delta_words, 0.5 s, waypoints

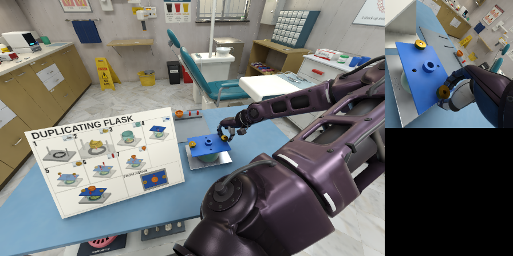R 141 426 427, 0 100 0, -67 0 74, 29, tips 14 16 105, 20 57 105, 6 58 105, -9 36 47, -18 35 43. Base. Head -57 41. Camera 530, 0 66 75, 100 0 0

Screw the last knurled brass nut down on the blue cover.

R left 3 down 1 away 22 open 27t499489500i499516500m500515500r500499507l500499505 B500500500
